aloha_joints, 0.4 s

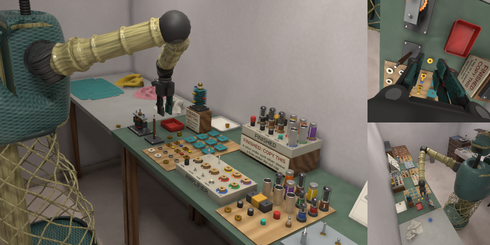R joints 120 46 44 124 96 60 -21, 602 -203 144, 0 1 -100, 100 -1 0, 32. Torso joints 698. Base. Camera -321 -1737 819, 52 77 -38, 83 -55 2
[2.094, 0.799, 0.773, 2.160, 1.671, 1.041, -0.373, 0.28, 0.698, 0.000, 0.000, 0.000]

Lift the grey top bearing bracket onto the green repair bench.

[2.117, 0.665, 0.849, 2.243, 1.712, 1.032, -0.179, 0.39, 0.698, 0.000, 0.000, 0.000]
